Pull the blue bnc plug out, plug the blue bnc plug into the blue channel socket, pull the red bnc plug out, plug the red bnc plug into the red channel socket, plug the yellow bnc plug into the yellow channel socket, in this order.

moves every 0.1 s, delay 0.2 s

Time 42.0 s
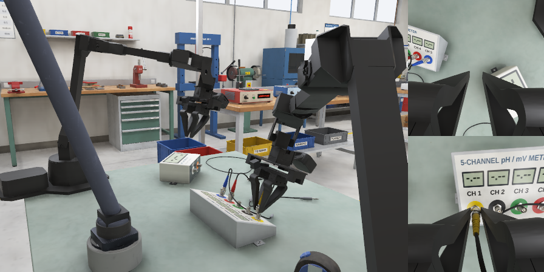C513 R531583417476596483447502585014 L490554479476593473432504573018

R499496501498494508500
R499502499494489515500
R500504500493490514500
hold
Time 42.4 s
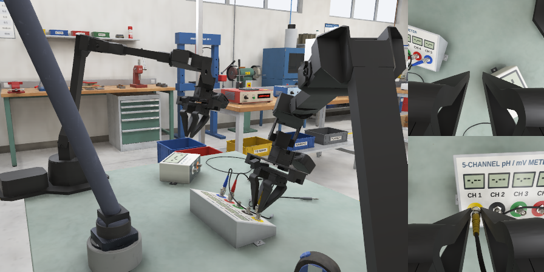C513 R531583417469592477440500580013 L490554479476593473432504573018

hold
R497502500
hold
hold
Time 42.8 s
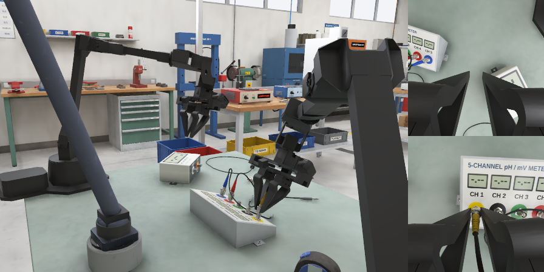C513 R532583417465590474439499579013 L490554479476593473432504573018

hold
hold
hold
hold
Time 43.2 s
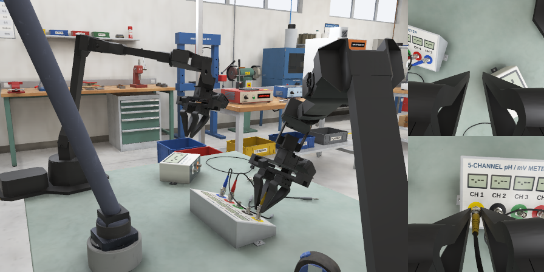C513 R532583417465590474439499579013 L490554479476593473432504573018

hold
R497500500
R499492502504499497500
R500484504508500494500
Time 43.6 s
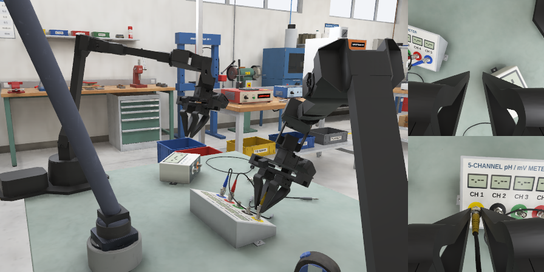C513 R532583417465590474439499579013 L490554479476593473432504573018

R500483504
R500486504
R500493503504499499500
R500500502
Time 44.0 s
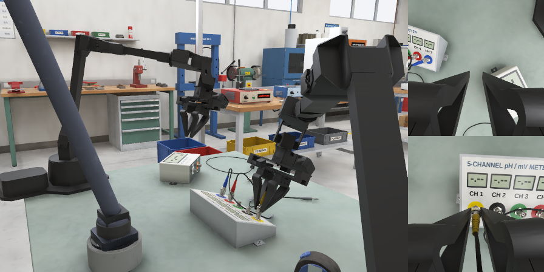C513 R531583417469592477439499579013 L490554479476593473432504573018

R499500501502499500500
R499499501
hold
hold
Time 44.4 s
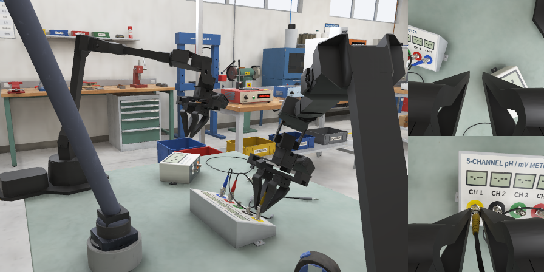C513 R532583417469593478438498579013 L490554479476593473432504573018

hold
hold
hold
hold
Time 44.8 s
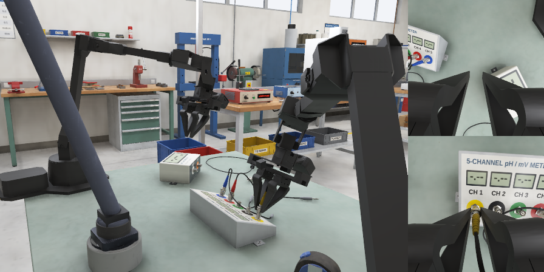C513 R532583417469593478438498579013 L490554479476593473432504573018

hold
R500497500500500500500
R500496500499500500500
hold
